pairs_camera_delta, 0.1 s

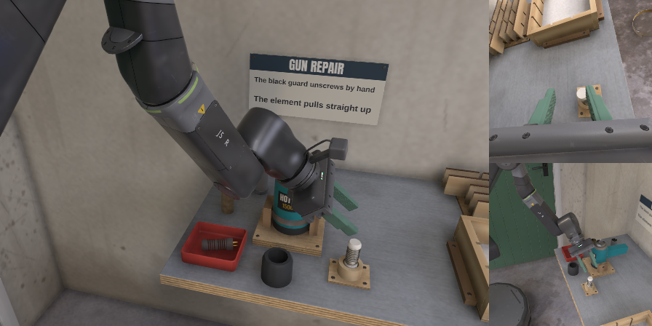R 183 93 677, 71 58 39, -21 70 -68, 44. Camera 539, 1 -87 -49

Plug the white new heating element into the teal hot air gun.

position x=+26 y=+24 z=+7 rotation rx=-13.2 ry=-10.2 rz=-8.2
